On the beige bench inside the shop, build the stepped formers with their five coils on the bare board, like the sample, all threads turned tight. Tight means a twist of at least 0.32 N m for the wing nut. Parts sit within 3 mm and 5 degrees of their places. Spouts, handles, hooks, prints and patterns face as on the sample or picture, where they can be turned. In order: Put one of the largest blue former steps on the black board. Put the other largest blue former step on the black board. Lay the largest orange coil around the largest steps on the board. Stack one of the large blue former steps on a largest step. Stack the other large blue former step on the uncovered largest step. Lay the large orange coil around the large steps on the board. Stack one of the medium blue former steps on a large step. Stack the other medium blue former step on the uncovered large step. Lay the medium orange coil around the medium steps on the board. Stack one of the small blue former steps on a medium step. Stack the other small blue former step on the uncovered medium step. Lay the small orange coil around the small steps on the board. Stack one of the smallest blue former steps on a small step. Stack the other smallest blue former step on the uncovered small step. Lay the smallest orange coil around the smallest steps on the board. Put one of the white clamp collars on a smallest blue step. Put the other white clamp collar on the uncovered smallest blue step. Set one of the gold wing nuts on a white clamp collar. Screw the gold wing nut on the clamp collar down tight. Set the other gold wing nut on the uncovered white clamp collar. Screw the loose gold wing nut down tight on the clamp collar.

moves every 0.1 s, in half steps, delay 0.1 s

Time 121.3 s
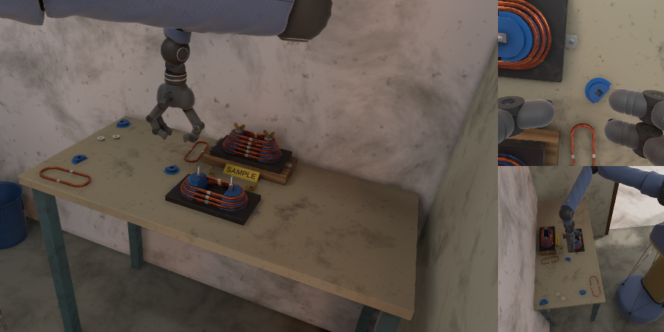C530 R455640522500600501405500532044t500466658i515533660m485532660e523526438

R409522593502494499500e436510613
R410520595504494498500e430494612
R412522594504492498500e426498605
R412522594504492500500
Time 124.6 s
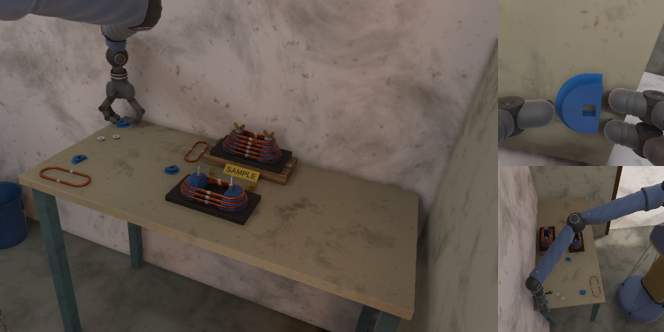C530 R393673609501600503402501518044t500466658i515533660m485532660e434545514

hold
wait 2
R499496498
Rt500506500i500496500m500496500
Rt500507500i500495500m500495500
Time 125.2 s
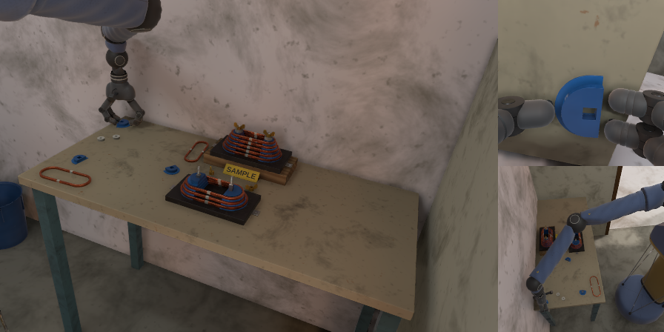C530 R393675608501600503402501518044t500466658i515533660m485532660e434546514

Ri500495500m500495500
Rt500503500i500495500m500495500
Rt500502500i500495500m500495500
Rt500497500i500501500m500499500
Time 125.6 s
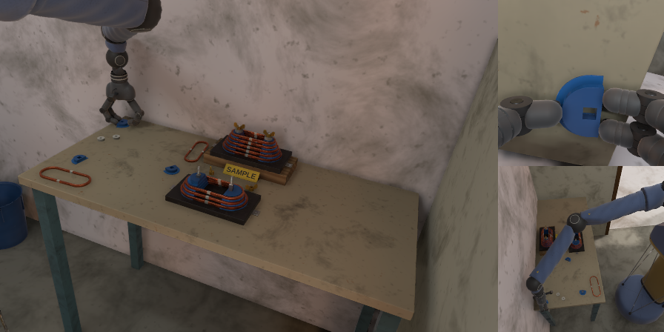C530 R393675608501600503402501518032t500472658i515527660m485527660e434546514

Rt500501499i500499499m500499499
Rt500505497i500496498m500496498
R498494496t500508497i500494498m500495498
R502480495m500495498
R508464489t500507498i500493498m500493498
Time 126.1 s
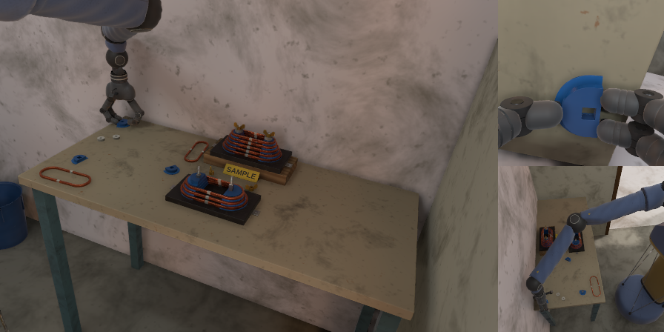C530 R393674608501600503402501518030t500473657i515526659m485525660e434546514

R527456465e554476487
R552456441500502500500t500508497e594472468
R576460421498504501500i500493498m500493498e613478454
R586464409496504502500e619482442
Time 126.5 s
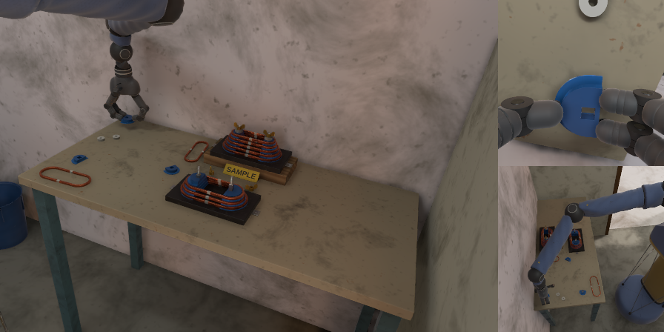C530 R401665600501600504402501519029t500473658i515525659m485524660e449540510

R589472403496504502500e618484433
R591474402498506501500e612486429
R592474399498506501500e608486422
R592474399496506500500e598484421
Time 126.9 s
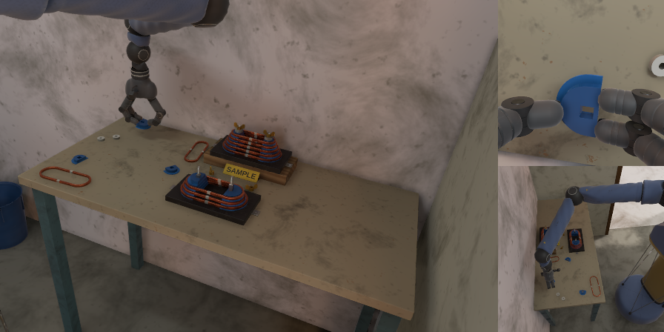C530 R421659579501600504403500523028t500473659i515524659m485523660e476535495

R594476400496506500500e595484414
R594476400t500509495e590486409
R594476400498504501500e585484405
R594476400496506502500e579484402
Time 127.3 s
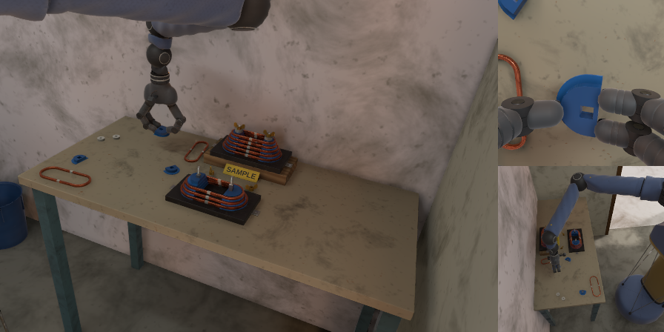C530 R442654557501600503404500526028t500473659i515524659m485523660e498531476

R594476400496506500500e572480401
R592476399497506499500
R590476400497506499500
R593476401498506501500
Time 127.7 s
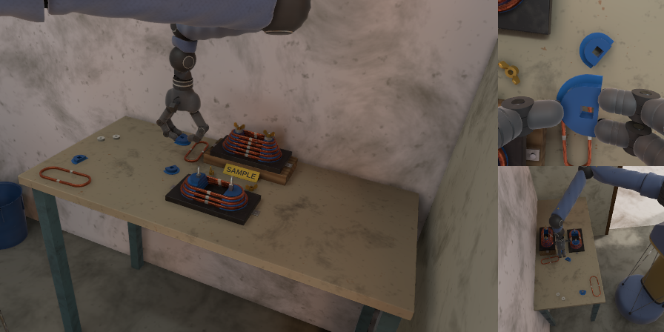C530 R463649536501600502405500531028t500473659i515524659m485523660e516526452

R593476401498506501500
R593476401497504499500
R589478403497504499500
R586484407497506499500
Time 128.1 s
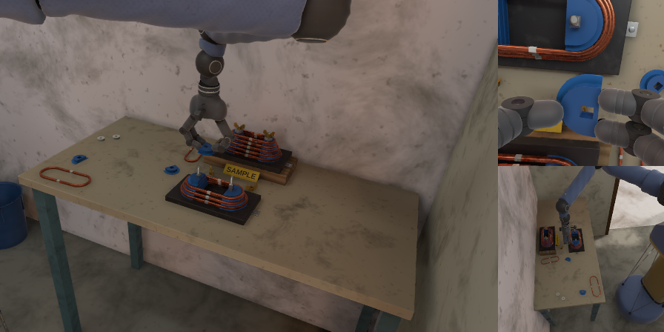C530 R484645514500600501406500535028t500473659i515524659m485523660e528523426

R573490420
R558496435498502501500
R538504457
R521512475
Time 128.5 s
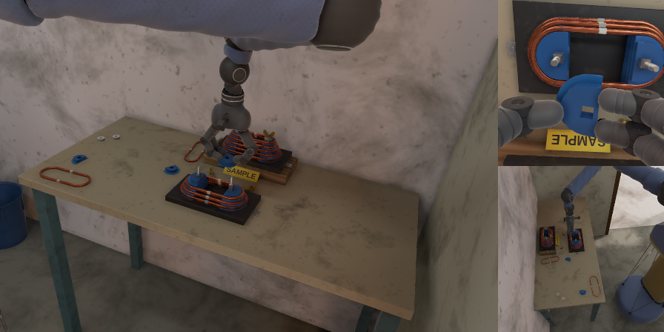C530 R499644498500600501407500537028t500473659i515524659m485523660e533520404

R506508490
R501500497499500498500
hold
hold
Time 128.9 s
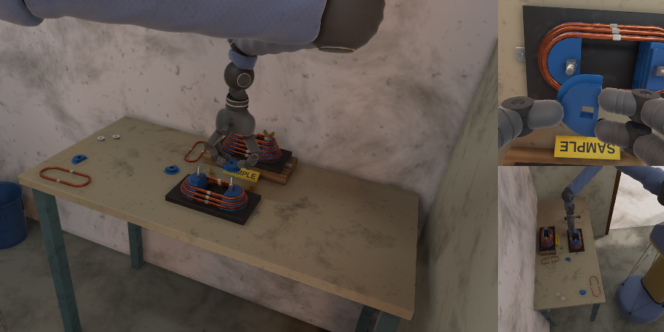C530 R501646496500600500407500537028t500473659i515524659m485523660e533520401

hold
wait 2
R496496500
hold
hold
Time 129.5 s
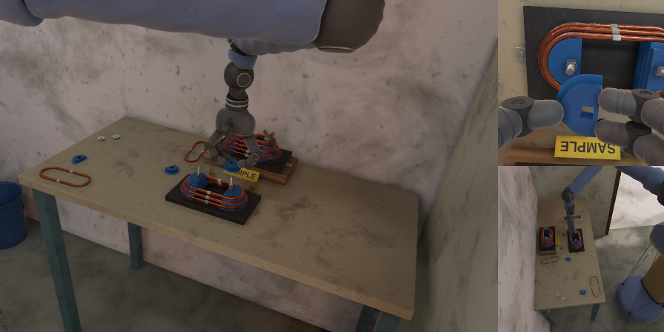C530 R501645496500600500407500537028t500473659i515524659m485523660e533520401

hold
R500498482500498491500
R503500467497498481500
R504506460495498478500
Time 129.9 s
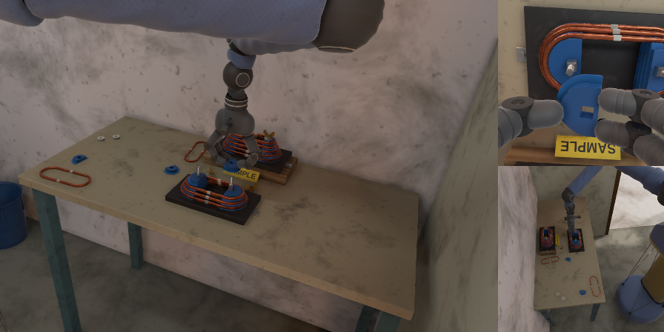C530 R501646495503600500407503536028t500473659i515524659m485523660e533520401

R503514462496498480500
R500522475496498488500e499502512
R499528489497500495500e498504517
R499528498e499506512
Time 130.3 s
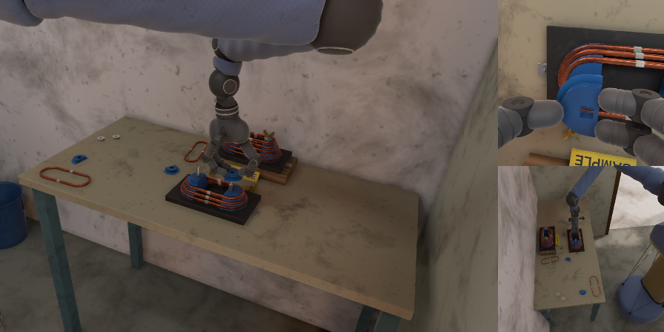C530 R503649488516599497408516535028t500473659i515524659m485523660e533520403

R498528496e498506510
R497526499
R497526499
R497522499
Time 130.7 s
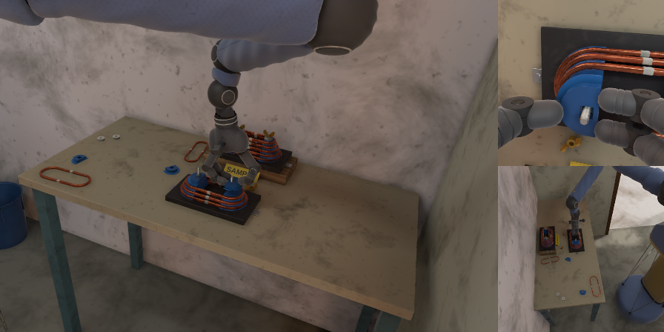C530 R503656488517598496408517535028t500473659i515524659m485523660e532522406

R495516498
hold
R496500500
hold
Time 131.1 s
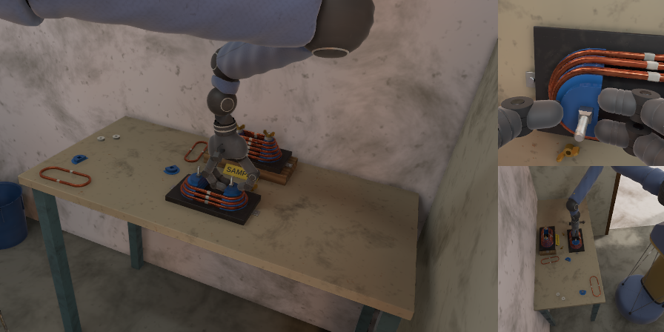C530 R503660487517598496408517535028t500473658i515524659m485523660e532523407

hold
R496498500t500505498i500497500m500497500
R496496500t500501500i500499500m500499500
Rt500498500i500502500m500502500
R497494499t500497500i500503500m500503500
Rt500496500i500505500m500505500
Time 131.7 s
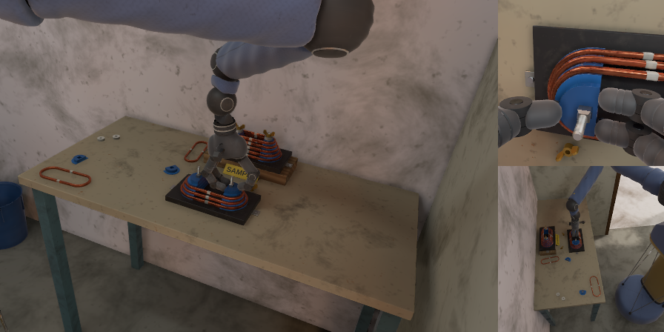C530 R503660488517598496408517535030t500471659i515524660m485524660e532523407

Rt500494500i500507500m500507500
Rt500496500m500506500
hold
Rm500502500
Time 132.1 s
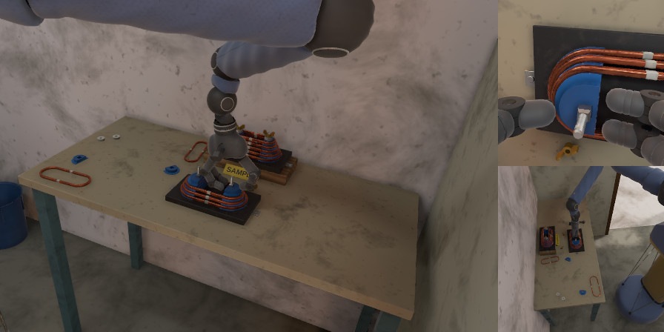C530 R503660488517598497408517535042t500466658i515531660m485530660e532523407

Ri500501500
R496486497t500506500i500492500m500491500
R495468498t500510500i500488500m500488500
R483450502500496500500t500513500i500488500m500489500
R464436505498490501500t500502499i500500499m500500499
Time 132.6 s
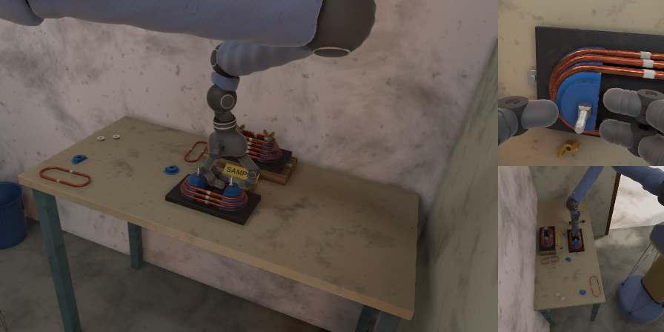C530 R503658488517599497408517535037t500469659i515528660m485528660e532522406

R433438510496478502500t500498500i500498500m500497500
R400452521496466505500t500500501i500498500
R380474525492456506500t500503500e484504576
R370492528492452506500t500505500e478510591
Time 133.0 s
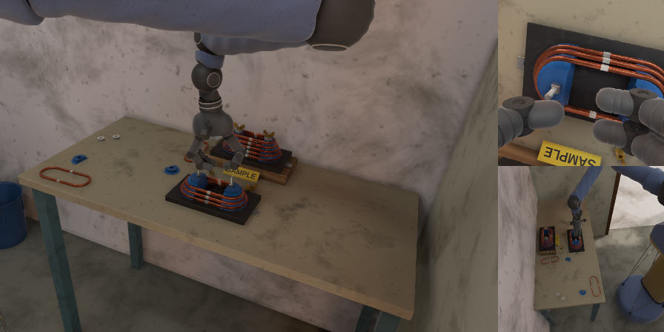C530 R489645491515599498403515519024t500474659i515521660m485521660e532521410

R368504529494450506500t500503498i500498499m500497499e474514595
R367512527494450506500t500502500i500499500m500499500e467516601
R369512526495452507500t500501499i500498500m500498499
R366512525495452507500t500501501i500500501m500501501
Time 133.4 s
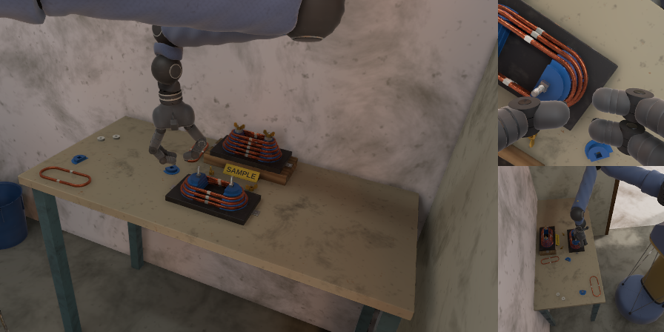C530 R460646497512599498402511481017t500479658i515519659m485518660e525524433

R367512527497450506500
R367512527498450508500m500501500e442506603
R369512526498450508500m500501500e434488607
R369510526498450505500e432504599
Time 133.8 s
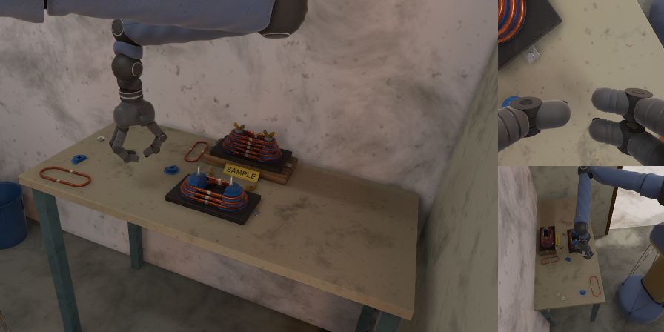C530 R431649503507600498416505446016t500480659i515518660m485518660e513528457

R369512526499450507500e424518592
R371516525499452507500e423520586
R373522524501452506500e413504589
R379528523501454506500e411498583
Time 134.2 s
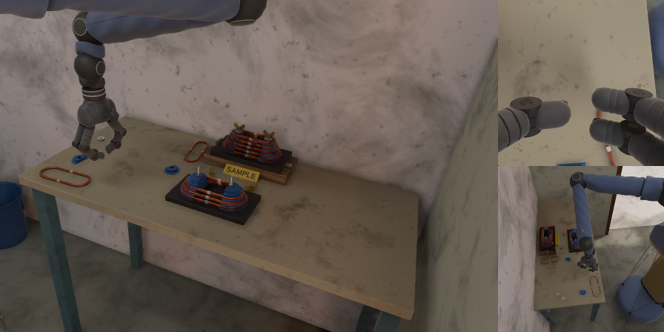C530 R406652509504600499439502421016t500480659i515518660m485519660e494529480

R396536521500462504500e424512565
R422544514502476504500
R451542510502488504500
R479534502
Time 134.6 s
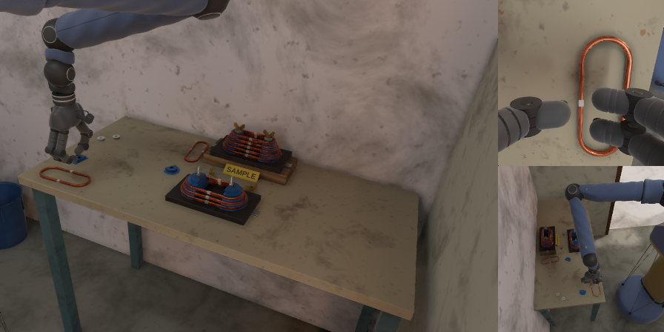C530 R381660514501600499466500406016t500480659i515518660m485519660e475532496

R493518499
R499506498
hold
hold
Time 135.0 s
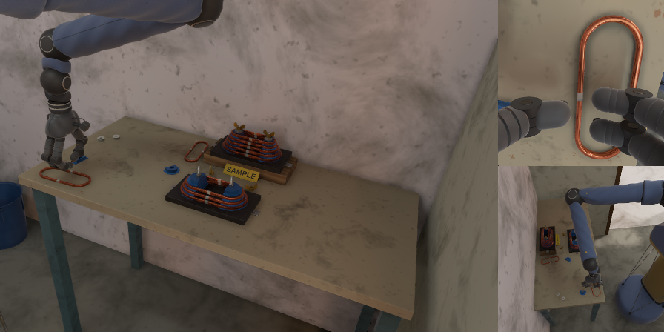C530 R377666515500600500470500405016t500480659i515518660m485519660e473536498

hold
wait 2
R500498496
hold
hold
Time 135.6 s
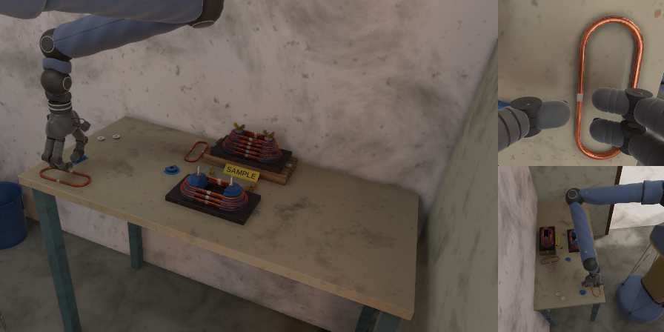C530 R377667515500600500469500405016t500480659i515518660m485519660e473536497

hold
R497510499
R496524502
R498532501
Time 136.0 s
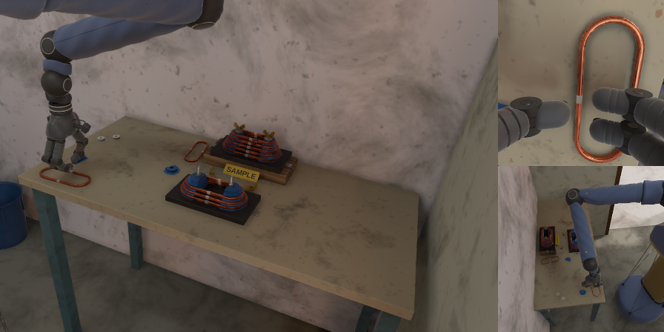C530 R377669515500600500469500405016t500480659i515518660m485519660e473537497

R499532498
R499526498
R497516499
R497506499
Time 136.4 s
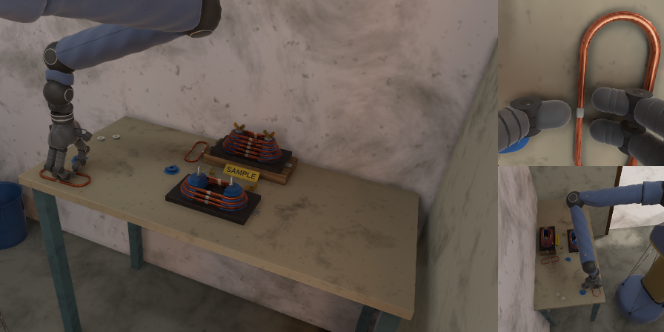C530 R377675515500600500469500405016t500480659i515518660m485519660e472541497

hold
hold
Rt500505500i500496500m500495500
hold
hold
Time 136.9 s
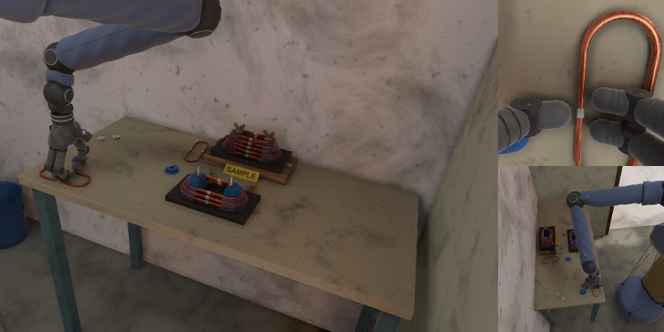C530 R377675515500600500469500405015t500481658i515518659m485518660e472542497

R498504496t500503501i500496501m500496501
Ri500496501m500496501
Rt500503501i500496501m500496501
Rt500503501i500496501m500496501
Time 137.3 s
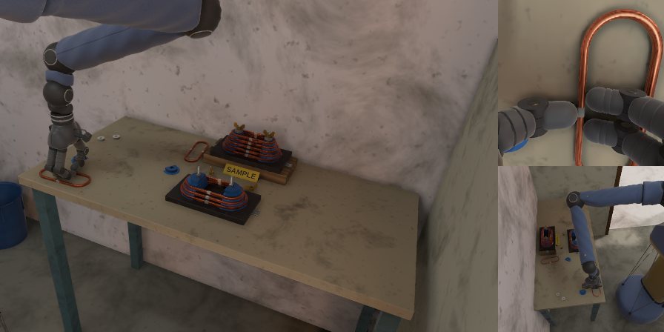C530 R377675515500600500469500405005t500485658i515513659m485513659e472542497

Rt500499500i500501500m500500501
Rt500505496i500496497m500496497
Rt500511492i500491494m500491494
Rt500516490i500487493m500487493
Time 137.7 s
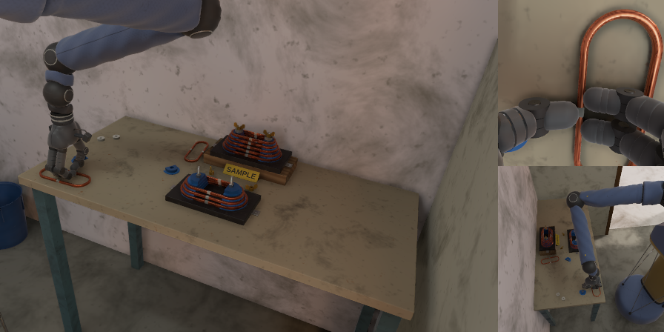C530 R377675515500600500469500405001t500487657i515511659m485510659e472542497

Rt500514491i500488494m500488494
R501492497t500514491
R505478497e506482499
R524460494t500515491i500487494m500487494
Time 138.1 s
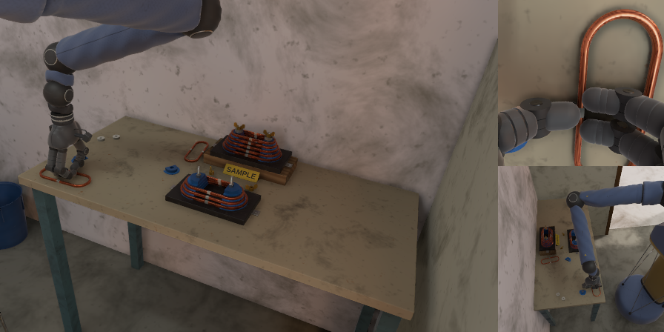C530 R377675515500600500469500405000t500488657i515510659m485510659e472542497

R557448488
R590446482
R611448480500502500500e598452423
R621454477
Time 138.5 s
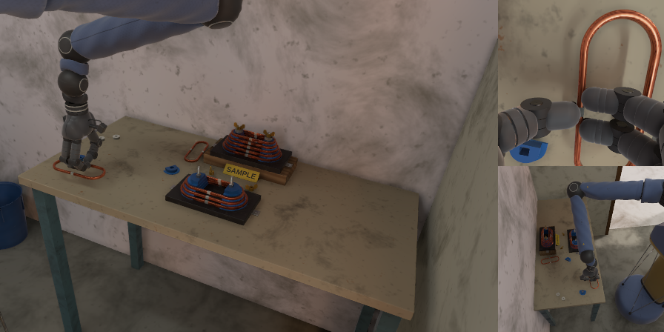C530 R392664513500600501469500405000t500488658i515510659m485509660e484534489

R624456477499502498500
R626460477
R627460478499502498500e586466389
R628462477499504498500e578464386
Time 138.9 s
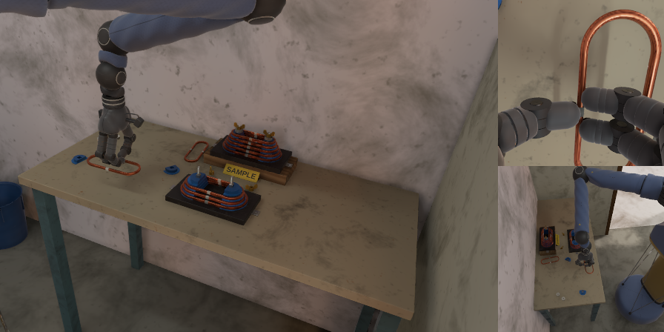C530 R421655508500600501468501405000t500488658i515509659m485509660e506525468

R627462476e572472380
R627462476499502498500e562478381
R626462477e555482381
R627464478500504500500e545482384
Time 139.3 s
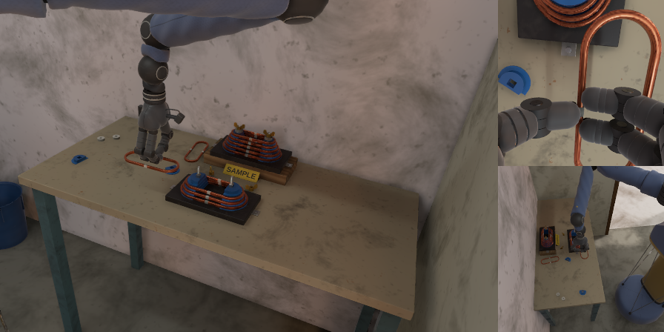C530 R449648503500600501466500406000t500488658i515509659m485509660e522518441

R628468477e535486391
R624480477499502498500
R615498478499502498500
R594520482499502498500t500516490i500487492m500487492
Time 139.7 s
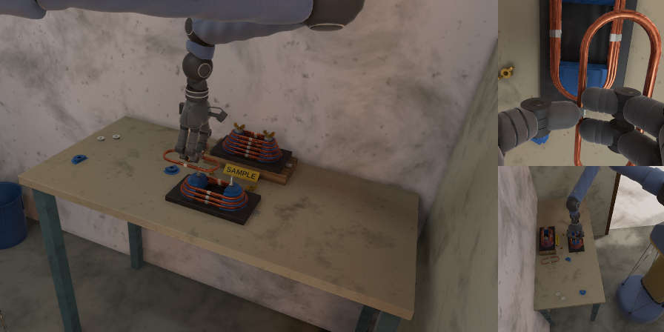C530 R478643498499600500464500407000t500488658i515509659m485509660e531515417

R566540488
R536544495
R512536498
R501520497
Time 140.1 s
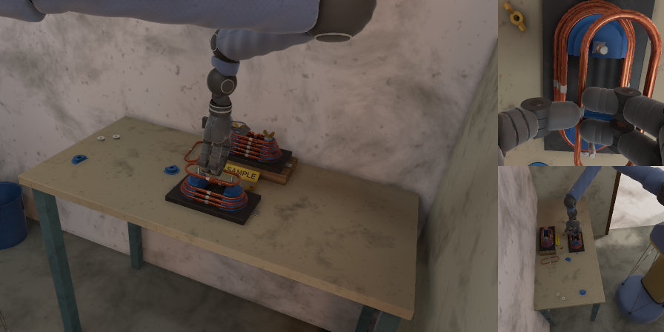C530 R491652496499600500464499407000t500488658i515510660m485510660e532517409

hold
hold
hold
hold
